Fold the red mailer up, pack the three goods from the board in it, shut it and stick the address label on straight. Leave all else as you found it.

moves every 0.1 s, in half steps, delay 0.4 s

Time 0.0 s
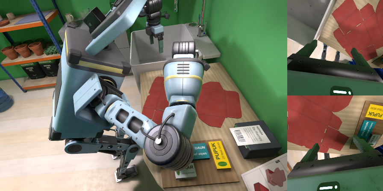C544 R526628371500600500537500407110e505594300 L505614459500600499536500407110e463571523

hold
R500494500e507510504 L500494500e512520503
R500478500e517520508 L500478500e528540503
R500464500e521520513 L500464500e534542496
R500458500e522518518 L500458500500500498500e531534489
R500464500e519512517 L500464502e526524488
R502478500 L502476500500500500500e519522488
L502496500e515524489
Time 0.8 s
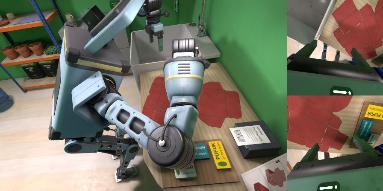C544 R526625371500600500537500407110e507596301 L505610458500600499536499407110e466576523

L502504500
L500500500
hold
hold
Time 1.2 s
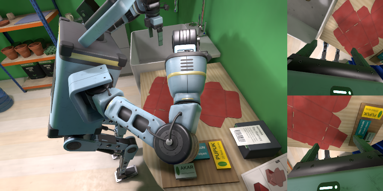C544 R526618371500600500537500407110e511598304 L505604458500600499536499407110e471581521

B497500497
B488501487
B473502471
B459504456
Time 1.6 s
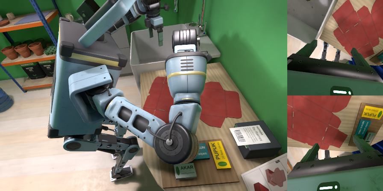C544 R526618371500600500537500407110e511598304 L505604458500600499536499407110e472583520

B449506445
B443507438
B441507436
B444506439
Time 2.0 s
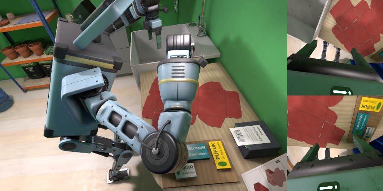C544 R517619363500600500532500405110e501598299 L502605451500600499531499405110e471583516

B451505447
B462504459
B476503473
B490501489
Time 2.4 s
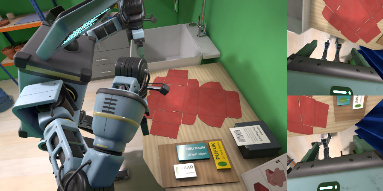C544 R481618338500600500514500401110e457598278 L482604427500600499513499401110e466583498

hold
hold
hold
hold
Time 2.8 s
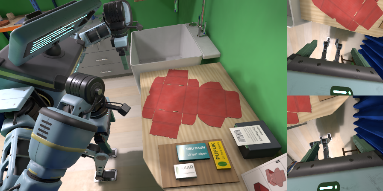C544 R458618326501600500503500400110e422598269 L468604415501600500502500400110e460583485

hold
hold
hold
hold
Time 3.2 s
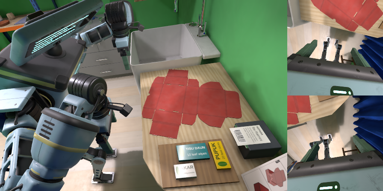C544 R459618327500600500503500400110e422598269 L470604415500600499502499400110e460583485

L499500498498500501500
L495502495497500503500
L490504491494502507500e499500504
L485504486492502508500e499500504
L483502484487502511500e498500510
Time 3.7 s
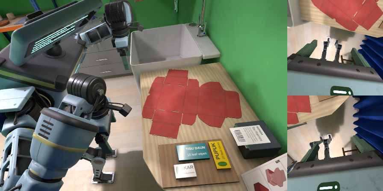C544 R459618327500600500503500400110e422598269 L469604415500600499502499400110e459583485

L479504478484502515500e499498506
L475502475484502517500e498500510
L470500472481500520500e498500510
L466496469478500523500e497502514
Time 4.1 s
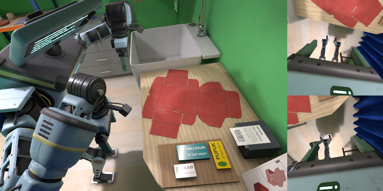C544 R459618327500600500503500400110e422598269 L467605413495600494501494400110e459584485

L463490464475498525500e497502512
L460486461474498529500e500508510
L458480461472496532500e496504516
L461472459469492536500e495504519
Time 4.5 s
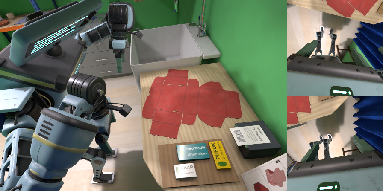C544 R459618326500600500503500400110e422598269 L461605408481596481502481402110e459584487

L462464460468488539500e495506519
L465450457467486541500e496504517
L473448458467482543500e495508519
L483438459466480545500e495508519
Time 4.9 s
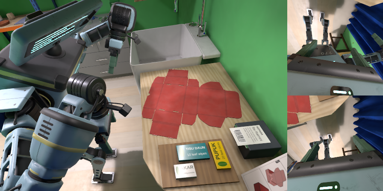C544 R459619326500600500503500400110e422598269 L452602399461584462511464407110e458584490

L497432462467476550500e492508523
L510424466468472554500e493506521
L528422470470468556500e492508523
Re500496500 L545422474472462557500e492506525
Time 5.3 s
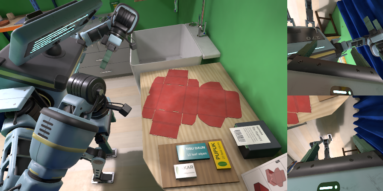C544 R459618327500600500503500400110e422598269 L446590390445557439535450421110e457585494

L564428481473460559500e490508524
Re500500500 L583440489477458562500e490508524
L600450496480454563500e490508524
Re500498500 L614468505484450564500e490508524
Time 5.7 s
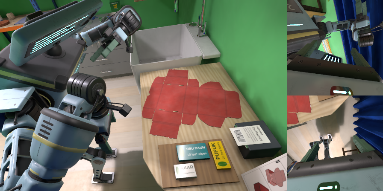C544 R459618326500600500503500400110e422598269 L450574383446518418570456444110e456586498

Re500500500 L624486516488450567500e488508524
L633510528491448570500e489510526
Re502504500 L633528539495448571500e488508526
L624540549498450574500
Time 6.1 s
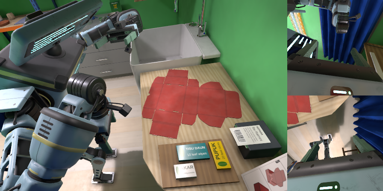C544 R459618327500600500503500400110e421598269 L469562381476486404597490477110e454587503

L607546559498452574500
L591544567498454574500e482490524
L578552575496454575500e482488524
L563560579496456573500e479486526
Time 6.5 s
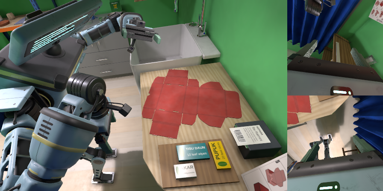C544 R459619327500600500503500400110e421598269 L497566387523481404590541514110e452589509

L547568584497456571500
L531574586497456569500
L516574584498458567500
L504578585500458566500
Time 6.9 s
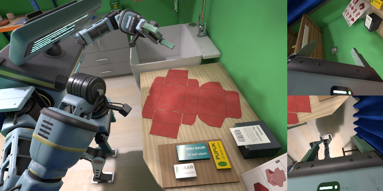C544 R459618327500600500503500400110e422598269 L516577402559504419546581537110e448587514

L492576584501458562500
L480572582502458560500
L470570579503460556500
L464564573506462553500
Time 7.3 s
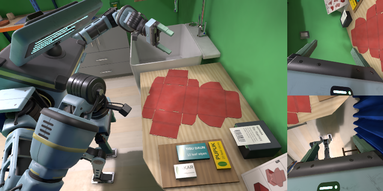C544 R459618327500600500503500400110e422598269 L522593421571537440487590541110e444585519

L457560568506466551500
L451554564507468549500
L446550559509472546500
L445544555510474542500
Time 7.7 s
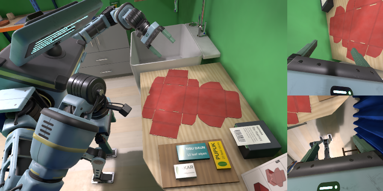C544 R459618327500600500503500400110e422598269 L517608439563568463440573531110e440583523

L444536550509478539500e494508509
L445530546509480537500
L449524541510482533500
L453518534509484529500
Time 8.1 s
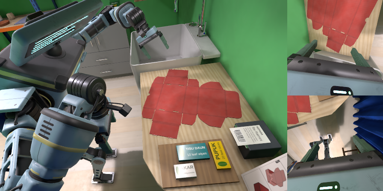C544 R459618327500600500503500400110e422598269 L506619452542588480413546517110e438583526

L457512531508488525500
L462510528509490523500
L468506521507492520500
L473504516504492516500
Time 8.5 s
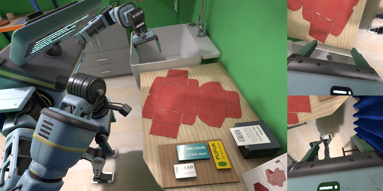C544 R459618327500600500503500400110e422598269 L494625462520598491402521506110e436584527

L480504514503494511500
L485502511504496507500
L493500504503498505500
L498500501
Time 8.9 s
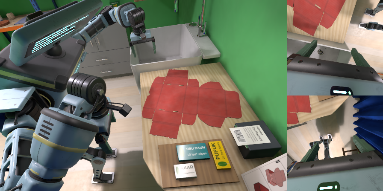C544 R459618327500600500503500400110e422598269 L487627468505600498400505499110e435584528

hold
hold
R520508511508514508491e507494504 L511508480500504500497
R540514520517528514478e515496508 L525514459500508500492
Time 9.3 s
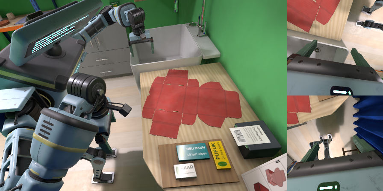C544 R459618327500600500503500400110e422598269 L484627469500600500400500496110e435584529

R557520526524538520500e525506514 L540524438500510500500
R564522532527544523480e531514518 L548528423498512500495
R568524535529546526500e532516520 L550530415498514500500
R568524535529546526487 L550530413500516500495
R570522536529548526500 L552530412500516498500
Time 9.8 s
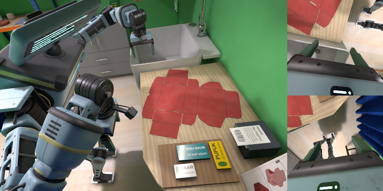C544 R463620329495600506493506400095e424598270 L486629465500600500400500499102e438584525

R571522536529548524486 L552532414500514498495
R573520536529548524500 L552532414498514500500
R574520535529546524487 L550530413498514500495
R572518534529546524500 L550530415500514498500
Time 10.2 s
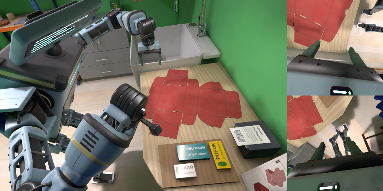C544 R477625336483594530458521412062e431601274 L497635448499600500400499510092e450586510

R574518535529548526487 L549530419500514498497
R576518535529548526500 L541524434500512498500e514510411
R578518534529548524487e521526524 L530516454500508498500
R577518531529546524500e517522523 L516506477
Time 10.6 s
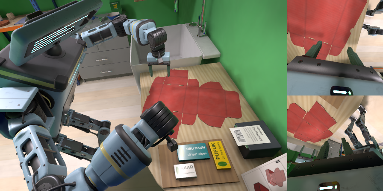C544 R493629343482581556427527438035e437606279 L507642429499600500402499520082e459590490

R575518531527546523491
R567516529524542520500
R554512522521532515500
R533506510512518509500 L500500500
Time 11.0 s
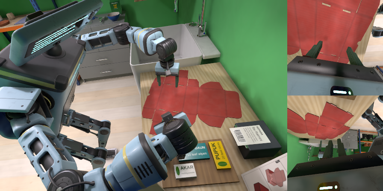C544 R510634350492564576406520473009e442612285 L516647414500600500404500529079e462593471

hold
R500498500500502500500
hold
hold
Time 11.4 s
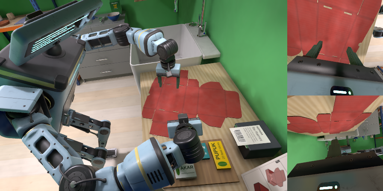C544 R524637355508549587400508505000e445617289 L516647413500600500404500529079e462593470

hold
hold
hold
L502500500
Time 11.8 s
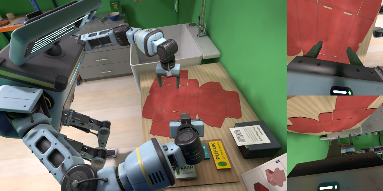C544 R526637356510548587401506508000e446618290 L516647413500600500404500529079e462593470

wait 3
R489520503490514500500
R474542504478530499500 L500502500
R462556503471540499500 L502516500
R458562504467546500500 L506534501500502500500
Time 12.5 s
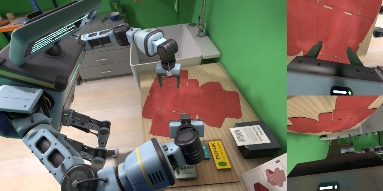C544 R525637356510548587400506508000e445618290 L516647413500600500404500529079e462593469

R458562504467546500500 L512552501
R460556503471542499500 L515560499
R471546501480532499500 L512554501
R484534500488520499500e499494498 L506538501500502500500
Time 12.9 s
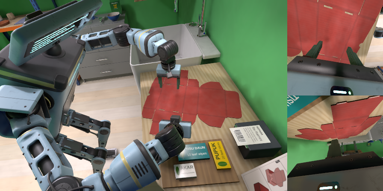C544 R520647356529561574405509529000e438617281 L517650413500600500404500529079e463594469

R491526504494510501500e501518504 L502524500
R493526502496506501500e494560509 L502522500
R497532497496506501500e487576511 L504522499
R499534494e489554510 L502526499
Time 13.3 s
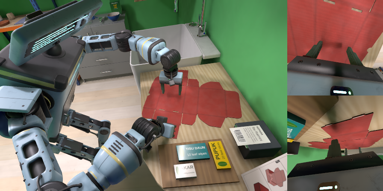C544 R512658357546572551416517551000e432613276 L519661414500600500405500530079e463601467

R501526496 L500520500
hold
R500516498
L500518500
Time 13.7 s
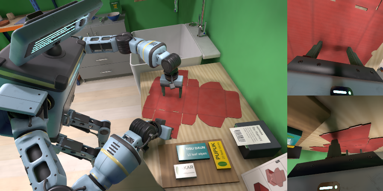C544 R511664357548574547418519554000e430622277 L520666414500600500405500531080e463604466

hold
L494518499499498498500
R499516496 L484518498498494500500
R498516493 L470518497498490500500
R495516488 L454518493500484500500e498498541
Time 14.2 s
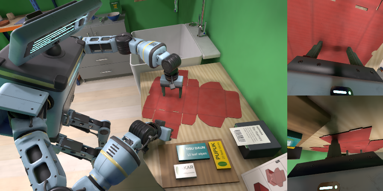C544 R511664357549573547419520555000e429625277 L520666414499600500405499531079e463604465

R493516488 L444518493498482500500e499496545
R493518488 L440518492498482501500
R494518490 L444518493498480501500
R494518492 L444518493498480500500
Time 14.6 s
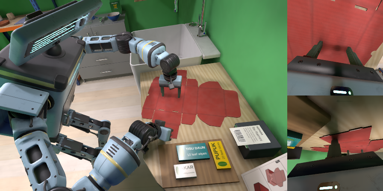C544 R511664357549573547418519555000e429625277 L517666414500600500404500527078e463604468

R493518494 L442518492498480500500
R493518496 L442518492498482501500
L448518493500484502500
R494518499 L458518494500486500500e499498514
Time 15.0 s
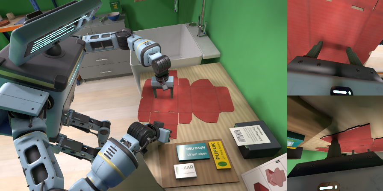C544 R509664356549573548418519555000e427624276 L507666413500600500401500515078e463602476

R496506499 L470518495
R496488499 L483518496498496500500
R508464500503492503500
R524442502514480501500
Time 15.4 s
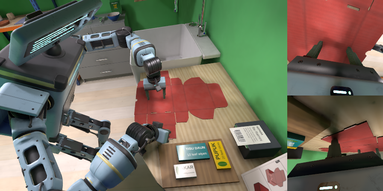C544 R508664355549573547419520555000e426624275 L497666412500600500400500502079e462602481

R538438503522468501500
R548438506527460500500
R552440505531456501500
R552440505533454500500
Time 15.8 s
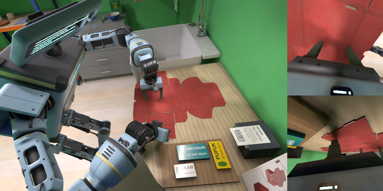C544 R508661355547573549417518553000e427623275 L494666412500600500400500498078e462601482

R547444503531458499500
R536456503525466498500
R525472500515480497500
R513490499506492499500
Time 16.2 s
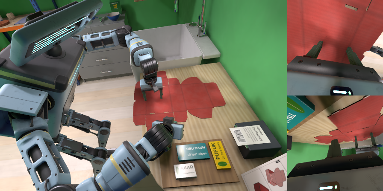C544 R518648356530563572406509532000e434624280 L494666412500600500400500498078e462601482

hold
hold
hold
hold
